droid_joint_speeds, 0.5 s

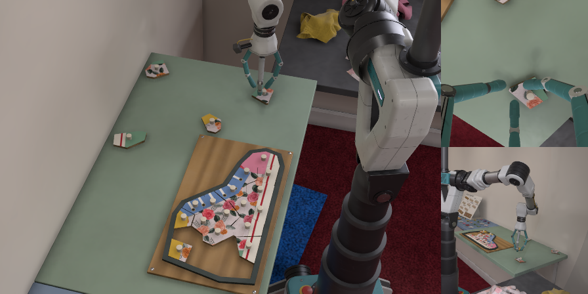R joints 50 112 -88 121 -95 52 -67, 196 -470 72, 0 1 -100, -20 -98 -1, 29, tips 0 -21 199, 18 11 200, -18 10 200. Torso joints 413. Base. Camera 462 1004 1420, -7 -68 -73, -100 9 1

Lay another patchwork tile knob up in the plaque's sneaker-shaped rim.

[-0.04, -0.03, -0.13, -0.14, 0.02, -0.16, 0.01, 0.83, 0.000, 0.000, 0.000, 0.000, 0.000, 0.000, 0.000, 0.000, 0.000, -0.001, 0.000, 0.000, 0.000]
